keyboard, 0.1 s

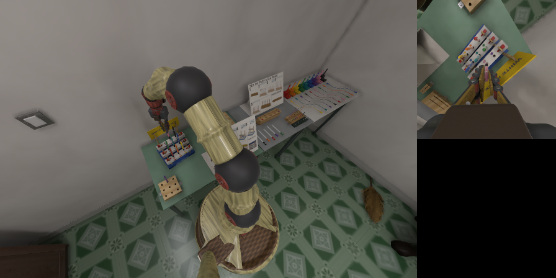R -273 699 563, 0 100 0, -99 0 11, 9. Camera 969, 0 82 57, 100 0 0

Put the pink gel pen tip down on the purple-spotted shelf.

> f2 x2
